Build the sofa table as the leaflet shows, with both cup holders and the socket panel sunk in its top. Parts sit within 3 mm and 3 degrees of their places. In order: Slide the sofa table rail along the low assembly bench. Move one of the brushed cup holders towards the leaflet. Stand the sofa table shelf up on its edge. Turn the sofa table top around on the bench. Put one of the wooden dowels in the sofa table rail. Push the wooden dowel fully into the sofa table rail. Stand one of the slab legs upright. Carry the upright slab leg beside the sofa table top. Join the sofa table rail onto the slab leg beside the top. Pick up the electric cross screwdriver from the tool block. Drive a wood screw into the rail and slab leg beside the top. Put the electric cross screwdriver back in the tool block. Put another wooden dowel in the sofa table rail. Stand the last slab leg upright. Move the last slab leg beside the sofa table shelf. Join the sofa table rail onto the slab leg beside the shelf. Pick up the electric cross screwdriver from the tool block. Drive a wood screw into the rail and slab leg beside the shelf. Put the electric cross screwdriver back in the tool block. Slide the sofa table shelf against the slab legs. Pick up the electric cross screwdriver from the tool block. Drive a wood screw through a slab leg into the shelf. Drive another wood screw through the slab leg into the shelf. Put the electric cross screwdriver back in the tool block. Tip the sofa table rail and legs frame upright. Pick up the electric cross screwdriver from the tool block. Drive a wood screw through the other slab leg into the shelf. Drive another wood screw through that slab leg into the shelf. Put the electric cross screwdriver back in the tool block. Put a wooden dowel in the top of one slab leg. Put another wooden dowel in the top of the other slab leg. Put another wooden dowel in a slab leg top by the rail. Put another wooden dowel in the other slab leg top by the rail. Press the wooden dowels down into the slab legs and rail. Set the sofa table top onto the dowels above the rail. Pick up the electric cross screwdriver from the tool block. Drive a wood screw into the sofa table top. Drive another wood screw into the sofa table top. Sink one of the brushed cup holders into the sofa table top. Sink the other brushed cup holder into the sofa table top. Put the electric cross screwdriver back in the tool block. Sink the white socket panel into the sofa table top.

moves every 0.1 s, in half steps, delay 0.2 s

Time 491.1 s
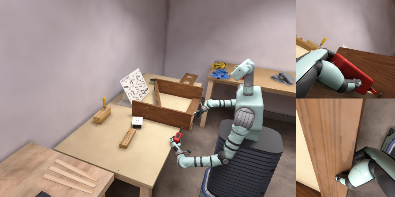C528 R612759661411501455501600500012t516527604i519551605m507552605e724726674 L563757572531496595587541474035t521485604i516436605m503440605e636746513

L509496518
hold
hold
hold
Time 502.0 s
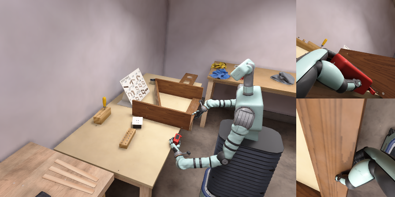C528 R612759661411501455501600500012t515527604i518551605m507552605e724726674 L561757568531497595587542473035t520485604i517436605m503439605e634746511

hold
Lt501472492i500513498m500508498
hold
Lt502472492
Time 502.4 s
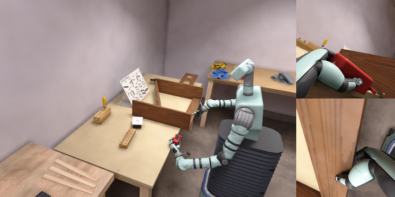C528 R612759661411501455501600500012t515527604i518551605m507552605e724726674 L560757567531497595587542473035t524485604i517436605m503440605e634746510

hold
L501498498
hold
hold
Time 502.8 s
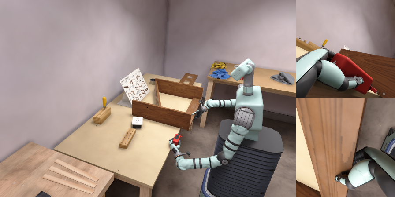C528 R612759661411501455501600500012t515527604i518551605m507552605e724726674 L560757567531497595587542473034t526484604i516436605m502441605e634746510

Rt503532484i498479490m498486494 L501496498
Rt501512496i499492497m499496498
Rt500499500i500501500m500501500
Rt500499500i499501500m500501500
Rt500499500i500501500m500501500 Lt500473492i500513498
Rt500499500i500502500m501502500
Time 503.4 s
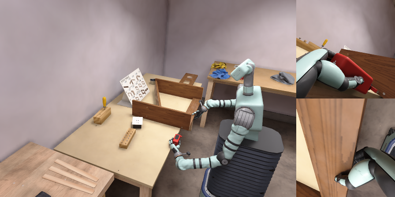C528 R612759661411501455501600500016t515525604i519553605m507553605e724726674 L560757567531497595587542473033t527484604i516436605m502441604e634746510

Rt499494500i500506500m500505500
Rt498488500i499513500m499512500
Rt498485500i499516500m499515500
Rt499490500i499510500m499510500
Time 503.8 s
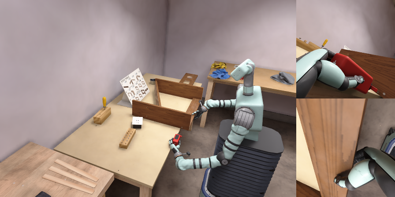C528 R612759660411501455501600500024t515521604i519557605m507557605e724726674 L560757567531497595587542473033t528484604i515436605m502441604e634746510

Rt499495500i500504500m497505500
hold
hold
hold
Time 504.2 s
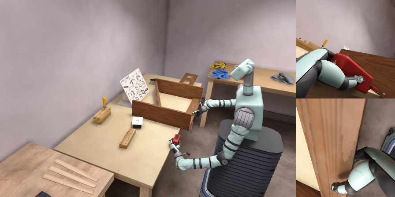C528 R612759660411501455501600500048t513509604i518570605m505570606e724726674 L560757567530497595587542473033t528484604i515436605m502441604e634746510

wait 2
R509498497 L501496498
R520496492 L499494496
R527490488 L502488492
R532486487 L506478489
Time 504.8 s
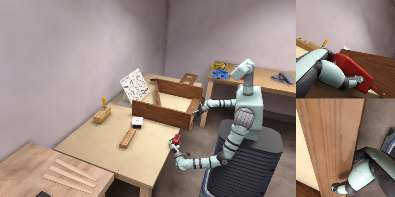C528 R612759660411501455501600500048t513509604i518570605m503570606e725726674 L560757567531497595587542473033t528484604i515436605m502441604e634746510

R535478484 L509464486
R538470481 L512452483
R535462484e533482496 L514440482
R529458488e525482500 L518434485
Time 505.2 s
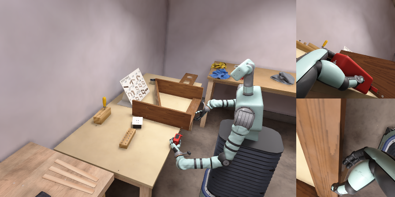C528 R619757657411501455501600500048t513509604i518570605m503570606e731724673 L561753565531498595587542473032t529484604i515436605m502442604e636746508

R522462490 L519438487
R515468492 L516448490
R508476494 L511462493
R506484496 L508474494
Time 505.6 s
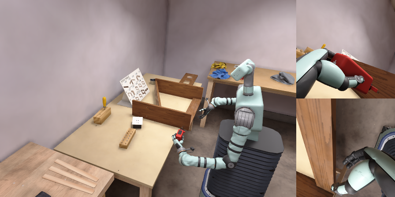C528 R626749654411501455501600500048t513509604i518570605m503570606e738719672 L564740561530498595587541473032t529484604i515436605m502442604e642746503

hold
R503494499 L503494499
hold
hold
